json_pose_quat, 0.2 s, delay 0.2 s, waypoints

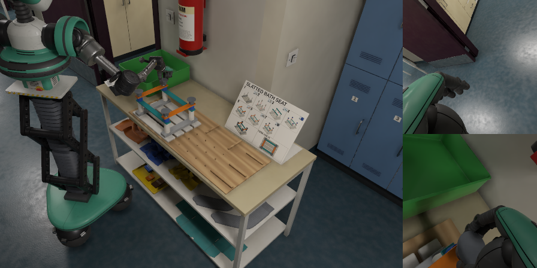R 375 -508 175, 0 1 -100, 98 -21 0, 28, tips 15 24 124, 25 67 125, 7 66 124, -10 42 57, -22 41 52. L 329 378 331, 0 0 -100, -100 -1 0, 96, tips 15 12 123, 21 -106 124, 4 -106 125, -13 -107 122, -28 -104 102. Base. Camera -1294 -976 1220, 76 10 -65, 15 -99 2
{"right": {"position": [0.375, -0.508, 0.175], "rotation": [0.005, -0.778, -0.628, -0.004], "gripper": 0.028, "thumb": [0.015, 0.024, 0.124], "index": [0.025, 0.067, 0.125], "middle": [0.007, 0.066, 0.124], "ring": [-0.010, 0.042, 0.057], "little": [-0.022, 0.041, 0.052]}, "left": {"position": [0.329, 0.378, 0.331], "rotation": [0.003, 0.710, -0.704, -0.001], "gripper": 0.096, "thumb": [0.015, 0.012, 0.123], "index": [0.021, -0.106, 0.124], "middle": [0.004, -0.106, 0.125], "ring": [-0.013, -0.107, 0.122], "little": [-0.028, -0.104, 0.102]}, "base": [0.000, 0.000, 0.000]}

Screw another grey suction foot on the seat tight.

{"right": {"rotation": [0.003, -0.907, -0.421, 0.001], "gripper": 0.013, "thumb": [0.017, 0.042, 0.119], "index": [0.023, 0.057, 0.123], "middle": [0.006, 0.059, 0.122], "ring": [-0.010, 0.041, 0.057], "little": [-0.021, 0.040, 0.052]}, "left": {"rotation": [0.000, 0.707, -0.707, 0.000]}}
